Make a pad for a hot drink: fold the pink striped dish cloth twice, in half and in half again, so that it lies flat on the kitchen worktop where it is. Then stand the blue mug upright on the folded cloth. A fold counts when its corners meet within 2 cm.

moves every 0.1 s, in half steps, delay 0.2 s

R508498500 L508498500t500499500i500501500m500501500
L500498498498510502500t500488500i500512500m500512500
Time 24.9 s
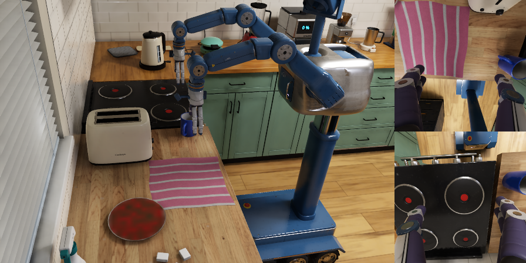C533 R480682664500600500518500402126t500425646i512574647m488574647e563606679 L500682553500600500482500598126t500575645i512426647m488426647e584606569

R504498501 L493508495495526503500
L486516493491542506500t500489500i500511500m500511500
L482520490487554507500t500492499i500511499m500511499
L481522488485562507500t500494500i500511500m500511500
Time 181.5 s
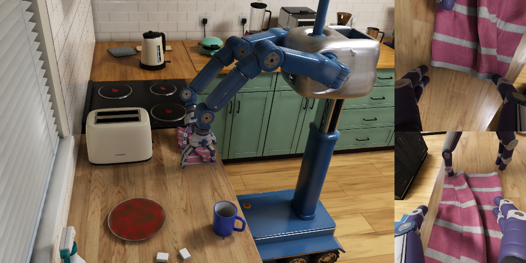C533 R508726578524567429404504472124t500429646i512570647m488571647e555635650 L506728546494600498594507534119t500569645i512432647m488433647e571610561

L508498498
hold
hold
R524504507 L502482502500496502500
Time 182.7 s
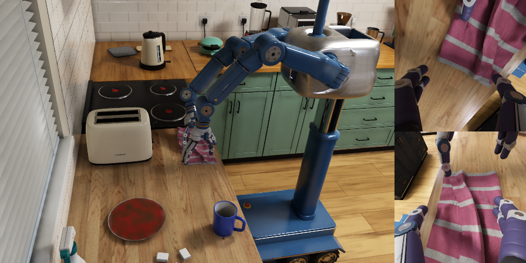C533 R507727577523567429404504472124t500429646i512570647m488571647e555636650 L505721549495600496578507562119t500569646i512432647m488433647e571605564

L497494517500464502500
L496496519500464502500
R526506509m500499500 L494498522500464500500
L492502528500464500500
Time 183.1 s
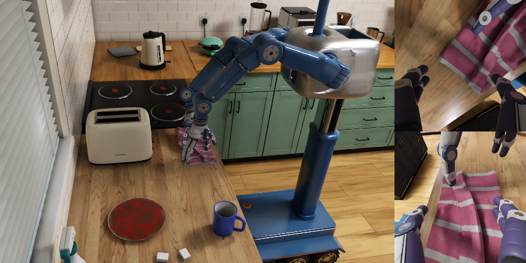C533 R508727577523567429404504472125t500429646i512570647m488571647e555636650 L504721553495600495559507580119t500569646i512432647m488433647e570606567

L491504535500464500500
L491508537500466500500
R528506508 L493510536500468502500
R528508508 L497518527500476502500
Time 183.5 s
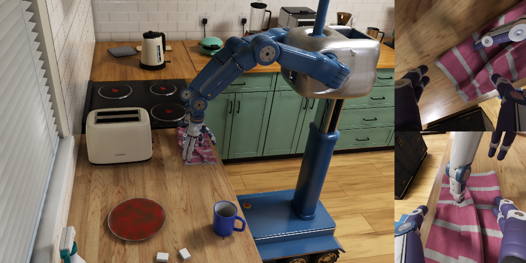C533 R507727577523567429404503472124t500429646i512570647m488570647e555636650 L501722559498600493537507593119t500569646i512432647m488433647e569609572

L501518516500486500500
R531508510m500501500 L504512507
L505504503
hold
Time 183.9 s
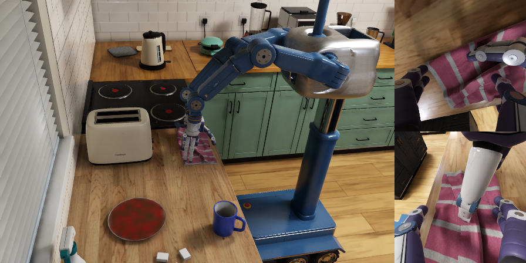C533 R507727577523567429404503472124t500429646i512570647m488570647e555637650 L500725563499600493525507597119t500569646i512432647m488433647e567613575

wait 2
Rm500501500
L506498501
hold
L506500501
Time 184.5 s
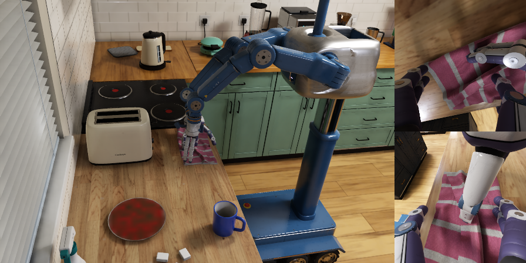C533 R507727577523567429404503472124t500429646i512570647m488570647e555636650 L499725563498600493525507597119t500569646i512432647m488433647e567613575

hold
Rm500501499
hold
Rm500502499 L511502502502500500500
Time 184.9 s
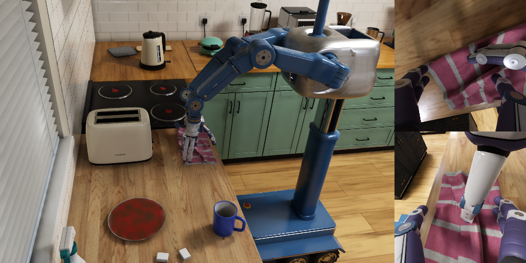C533 R507727577523567429404503472124t500429646i512570647m488570647e555636650 L499725563498600493525507597119t500569646i512432647m488433647e567614575

L511506504
L511510504502500498500
L511512504
L511512502
L508512500
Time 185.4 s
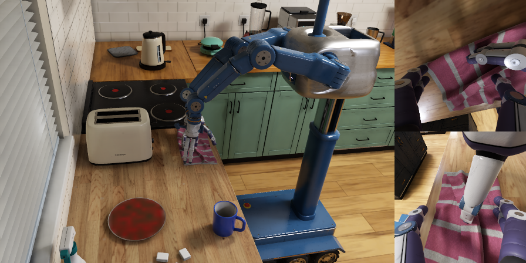C533 R507727577523567429404503472125t500429646i512570647m488571646e555636650 L499726563498600494525506597119t500569646i512432647m488433647e567614574

R524502507500500498500 L511500502
R524502507 L511500502
R524502507501500496500m500499501 L507500503
hold
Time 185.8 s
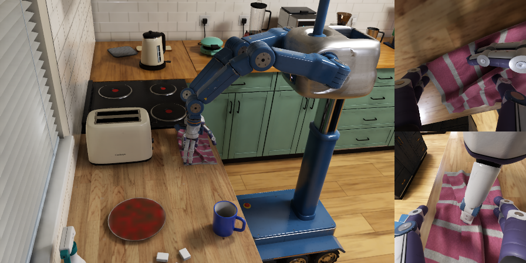C533 R508727577522567429404502472125t500429646i512570647m488572646e555636650 L500728563499600495525506597120t500569646i512432647m488433647e567615574

hold
hold
Rm500499500
L513500502
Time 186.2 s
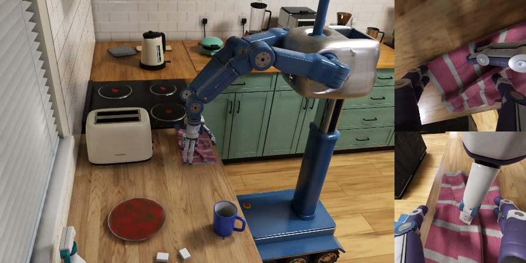C533 R507727577522567429404502472125t500429646i512570647m488571647e555636650 L499728563499600494525506597120t500569646i512432647m488433647e567615574

Rm500499500 L515500503
Rm500499500 L521500504500500500500
L527500505
L530500506
L530500506t500500499
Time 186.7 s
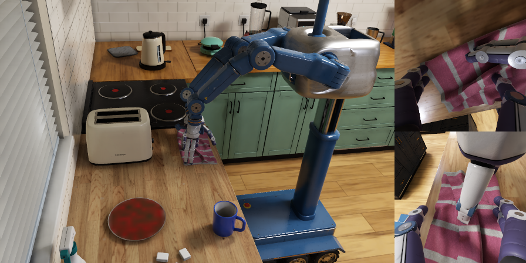C533 R507727577522567429404502472124t500429646i512570647m488571647e555636650 L501728563499600494525506597119t500569646i512432647m488433647e567614574

L530500506
L530500506
L528500507
L526498505
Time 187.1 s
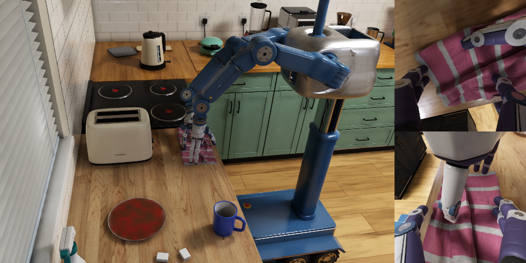C533 R507727577522567429404502472124t500429646i512570647m488570647e555636650 L506728564499600494525506597119t500569645i512432647m488433647e568610575

L524498505t500500501
L519500504
Rm500501500 L515500503
hold
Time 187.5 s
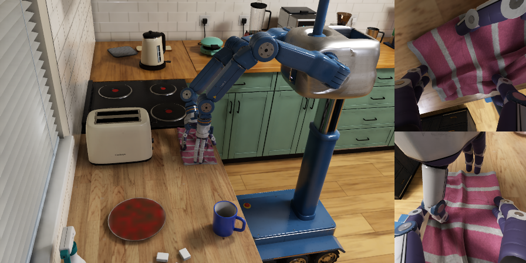C533 R507727577522567429404502472124t500429646i512570647m488570647e555636650 L511728565499600494525506597119t500569645i512432647m488433647e569607576

hold
Rm500501500
R524502509
R520486520 L505490503
R514464536500500498500m500501500 L503476504498500502500
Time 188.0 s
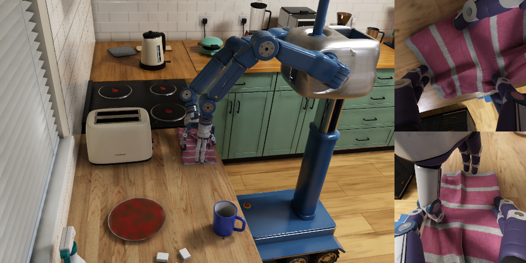C533 R507727577522567429404502472124t500429646i512570647m488570647e555636650 L512728565499600495525506597119t500569646i512432647m488433647e570606576

R497454556503506504500 L489464506496496503500
R482460571509514506500 L474462512496490501500
R469472578514520509500m500499500 L458468515496484501500
R459482578519524512500 L448478517496480501500
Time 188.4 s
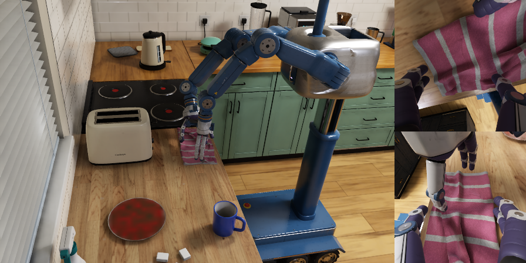C533 R504720585518568429403500476125t500429646i512570647m488571647e554627652 L510723566498600493523507597119t500569646i512432647m488433647e570604577

R454486573521526514500 L446488527496478501500
R452490565524524516500 L457500539498476498500
R455496558524522516500 L472512555499476496500
R456500554524520516500 L483524565499474494500
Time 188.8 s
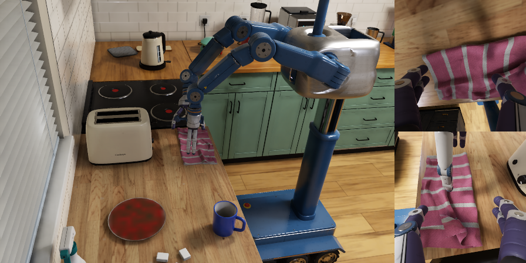C533 R491717603497580440400492495124t500429646i512570647m488570647e554613658 L497720571501599490506510599119t500569646i512432647m488433647e568612581

R471508537518516510500 L499538555499480494500
R486516519511510506500 L517548535498490492500
R501516504 L532540516500496492500
L542526504
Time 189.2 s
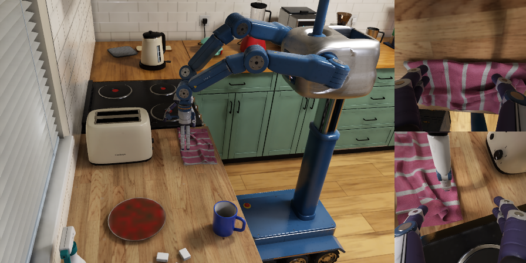C533 R483719611485586451401485504124t500429646i512570647m488570647e554612659 L490723581503599489492511599119t500569646i512432647m488433647e565623585

hold
R512494500
hold
L551522498
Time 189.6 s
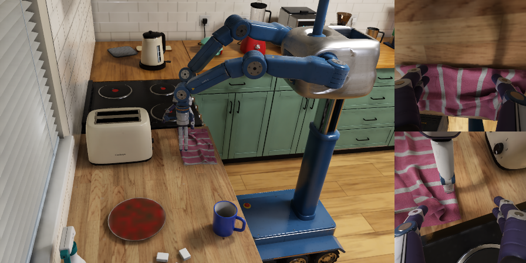C533 R482721611484587453401484505124t500429646i512570647m488570647e553614659 L488725583502599490491511599119t500569646i512432647m488433647e565629586

hold
R508498498
hold
hold
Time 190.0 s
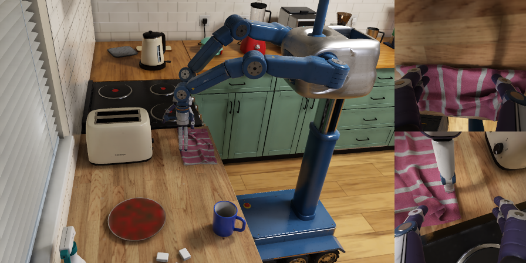C533 R482721612484587453401484505124t500429646i512570647m488570647e553613659 L488725583502599490491510599119t500569646i512432647m488433647e564629586

hold
L553522499
L553528497500500492500
L555532497
L553532497
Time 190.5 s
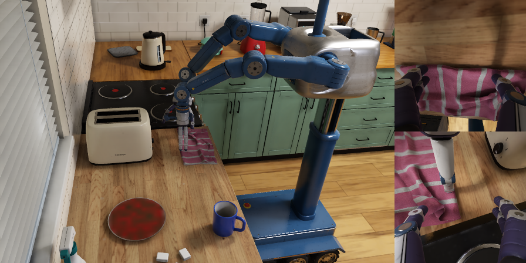C533 R482721612484587453401484505124t500429646i512570647m488570647e553614659 L488725583501599490491510599119t500569646i512432647m488433647e564629586

L551530500
L553532499
L553520499500500492500
L553520499500500490500
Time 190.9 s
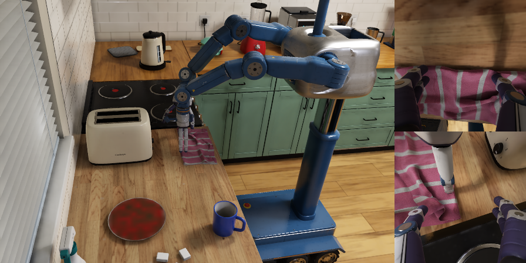C533 R482721612484587453401484505124t500429646i512570647m488570647e553614659 L488727583500600490490510599119t500569646i512432647m488433647e564630586

hold
hold
hold
hold
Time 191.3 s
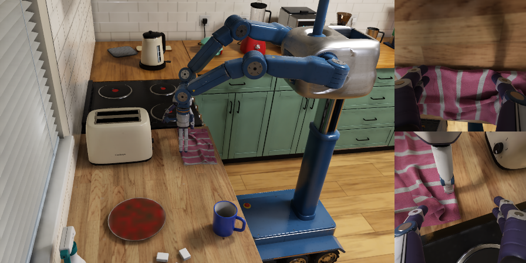C533 R482721612484587453401484505124t500429646i512570647m488570647e553614659 L488727583500600491490509599119t500569646i512432647m488433647e564629586

R514504497500496498500
R516512497499494494500 L553524499
R514516497499496494500 L553526497
R512514500499498496500 L551526498500502488500
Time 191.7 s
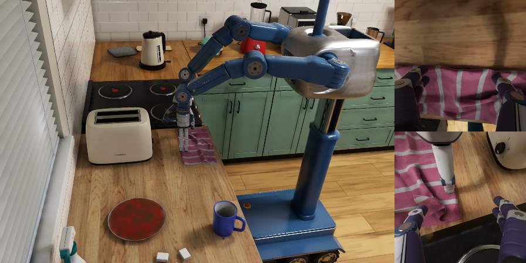C533 R482722611486587453401485503124t500429646i512570647m488570647e553614659 L488727583500600491490509599119t500569646i512432647m488433647e564629586

R512506500
hold
hold
hold
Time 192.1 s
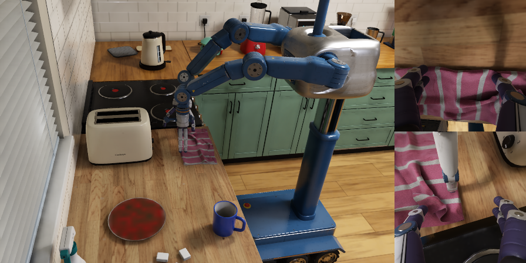C533 R483725611488587453401488502124t500429646i512570647m488570647e552618659 L488727583501600491491509599119t500569646i512432647m488433647e564631585

R508500498
R507506496
R508508498
R508508498
R510508500
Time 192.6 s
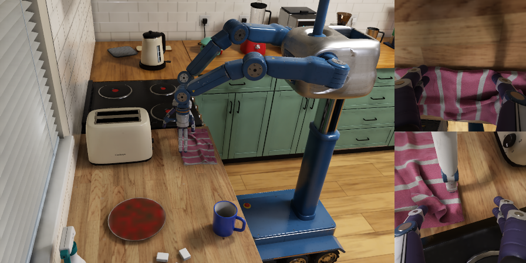C533 R483726611488587453401488502124t500429646i512570647m488570647e552619659 L488727583501600491491509599120t500569645i512432647m488433647e564631585

R510508500 Lt500499500
R510496500 L551520500500500492500
hold
L551522498
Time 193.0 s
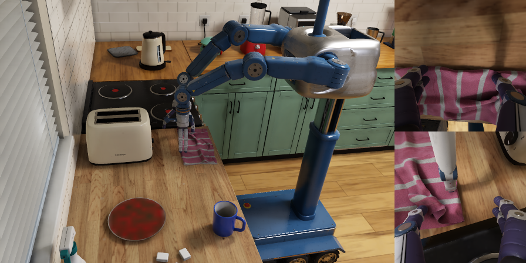C533 R483727611489587453401489503124t500429646i512570647m488570647e551621660 L488727583500600491491509599119t500569645i512432647m488433647e564630585

hold
hold
hold
R510496500498498500500
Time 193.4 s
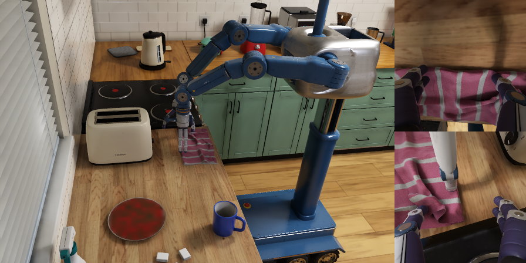C533 R483727611489587453401488502125t500429646i512570647m488570647e552620660 L488727582500600492491508599119t500569645i512432647m488433647e564629585

R515498501498496500500 Lt500501500
R521498502498494500500
R525498501500494502500
R527498501500492502500t500499499
R529498500498490500500 Lt500499500
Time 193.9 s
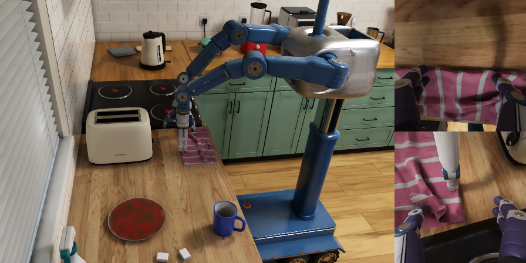C533 R484727611490587452401489501124t500429646i512570647m488570647e552620660 L488727582500600492491508599120t500569645i512432647m488433647e564629585

R529500502498490500500t500498499
R529498502498490500500t500498499
R531498502500490500500
R533498501500490502500t500498500
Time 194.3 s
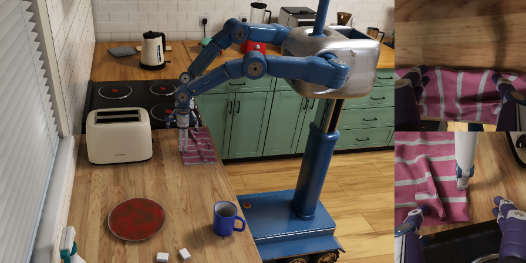C533 R487727612492587452401488495124t500429645i512570647m488570647e552618659 L488727582500600492491508599120t500570645i512432647m488433647e564629585

R533498501498490502500t500498500 Lt500499501
R531498500498490500500
R529500500498490500500
R527498503498492500500
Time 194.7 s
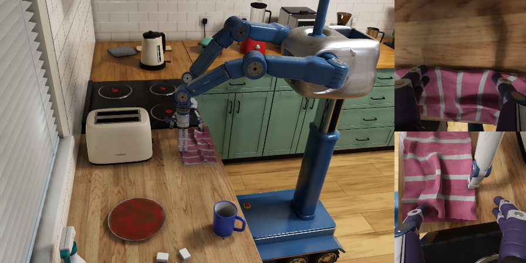C533 R492727613495588452401488489125t500428645i512570647m488570647e553615659 L488727582500600492491508599120t500569645i512432647m488433647e564629585

R527498503498492500500
R523498501500494502500 Lt500499500
R518498500500496502500
hold
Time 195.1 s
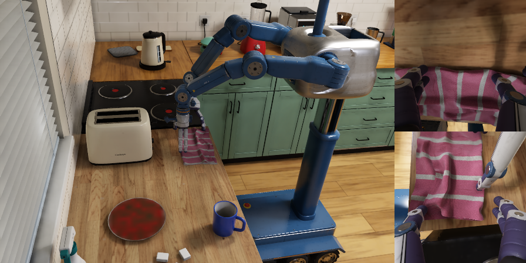C533 R496727613498587451402488483125t500428645i512570647m488570647e553614659 L488727583500600492491508599119t500569646i512432647m488433647e564629585

R510500498498498500500
hold
hold
R505486493498506500500 L553524499
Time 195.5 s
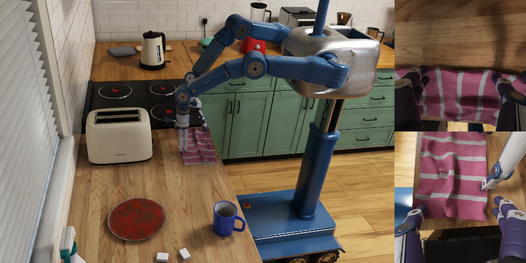C533 R498727613499587452402488481125t500428645i512570647m488570647e554613658 L488727582500600492491508599119t500569646i512432647m488433647e564629585

R499474486496512501500t500500499 L553526499
R493472475495520503500t500501500
R489482466492526502500
R487492456492524502500
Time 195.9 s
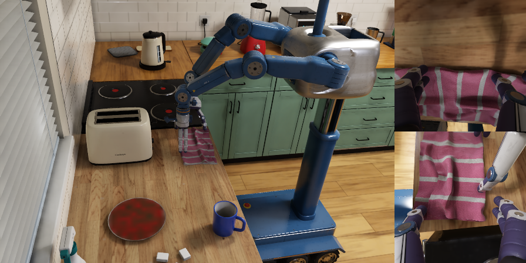C533 R497725612497587451402488485126t500427645i512570647m488570647e555612658 L488727583499600492491508599119t500569646i512432647m488433647e564629585

R484498452494516501500
R490506461496508501500 Lt500500499
R497512474
R503508487
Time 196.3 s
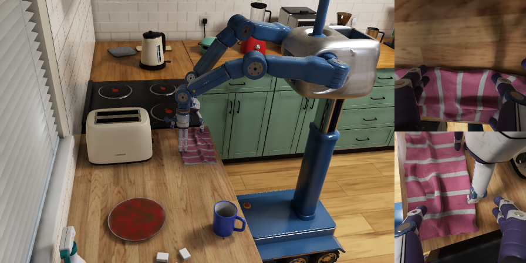C533 R492723602488585449401487502125t500428645i512570647m488570647e556614653 L488727583499600492491508599119t500569646i512432647m488433647e564629585

L553524499
R512496500 Lt500500501
hold
hold
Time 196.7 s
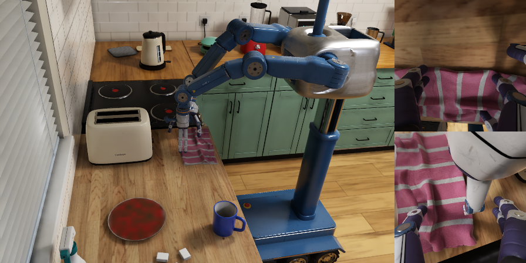C533 R490725600487585449401487503125t500428645i512570647m488570647e556617652 L488728583499600492491508599119t500569645i512432647m488433647e564630585

R510498500
hold
R517498503
R525498503
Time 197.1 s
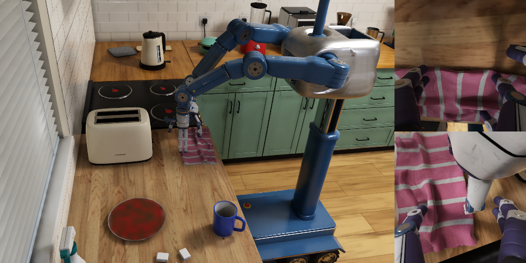C533 R490725600487585449401487503125t500428645i512570647m488570647e556617652 L488727583499600492491508599119t500569645i512432647m488433647e564630585

R529500502
R529500502
R529500502
R529498502
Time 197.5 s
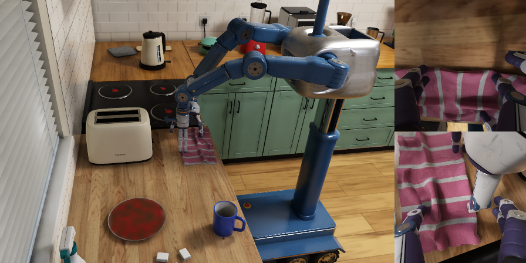C533 R493726601487585449401487503125t500428645i512570647m488570647e557615652 L488727583499600492491508599119t500569645i512432647m488433647e564630585

R529498502
R527498501
R520500500
R515498501
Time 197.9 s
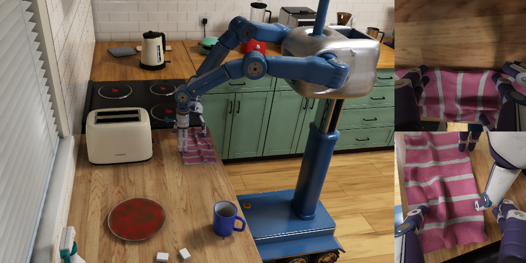C533 R497726601487585449401487503125t500428645i512570647m488570647e558613650 L488727583499600492491508599120t500569645i512432647m488433647e564630585

hold
hold
R507484513
R502472528 L553526499t500499501
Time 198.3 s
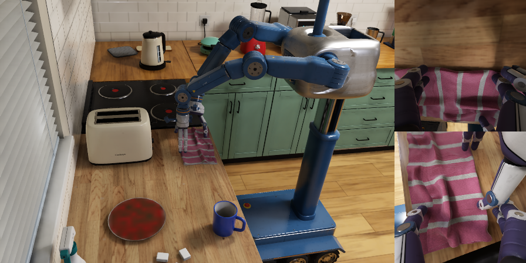C533 R498726602487585449401487503125t500428645i512570647m488570647e558613650 L488727583499600492491508599120t500569645i512432647m488433647e564630585

R496474548498500498500
R492490559
R492506551 Lt500499500
R498516531
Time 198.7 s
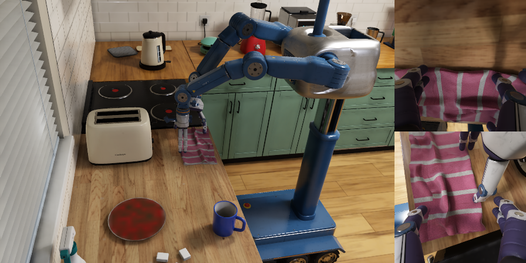C533 R496723607487585448401487503125t500428645i512570647m488570647e558609653 L488727583499600492491508599120t500569646i512432647m488433647e564630585

R505512513
hold
R510498498 L556526497
hold
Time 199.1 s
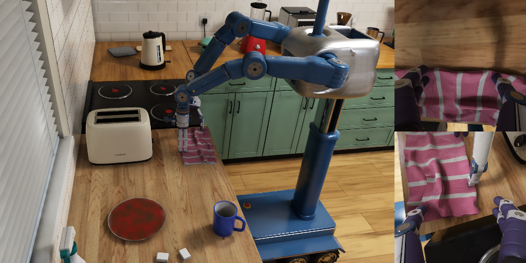C533 R494725615488585448401488503125t500428645i512570647m488570647e554610660 L487727583499600492491508599119t500569646i512432647m488433647e564630585

hold
hold
hold
R510498498
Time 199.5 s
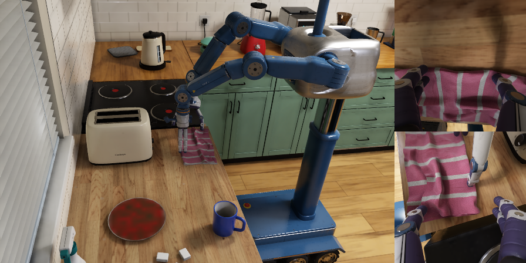C533 R494725615488585448401488503125t500428645i512570647m488570647e554611660 L487728583499600492491508599120t500569645i512432647m488433647e564630585

R515500501
R519500504 Lt500498500
R522500506
R524500505
R523500503
